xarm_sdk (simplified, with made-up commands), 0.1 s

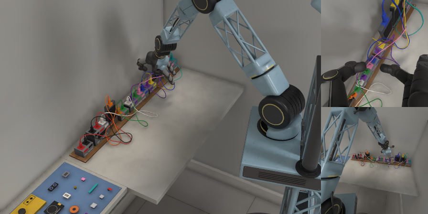R 721 -455 991, 39 -34 -86, -92 -20 -34, 33, tips 0 -33 159, 30 121 161, 0 24 158, -30 124 157. Base. Camera 122 1434 2290, 22 -76 -61, -96 -27 -2
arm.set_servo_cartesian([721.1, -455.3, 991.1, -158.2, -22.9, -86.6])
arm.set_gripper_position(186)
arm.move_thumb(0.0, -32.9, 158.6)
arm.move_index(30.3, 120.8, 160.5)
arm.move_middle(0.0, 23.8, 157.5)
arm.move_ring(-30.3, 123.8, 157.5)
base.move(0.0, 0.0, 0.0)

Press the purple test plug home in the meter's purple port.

arm.set_servo_cartesian([731.1, -463.1, 985.7, -162.5, -17.8, -93.4])
arm.set_gripper_position(211)
arm.move_thumb(0.0, -32.4, 157.6)
arm.move_index(30.3, 124.6, 156.8)
arm.move_middle(0.0, 29.8, 159.6)
arm.move_ring(-30.3, 125.0, 157.4)
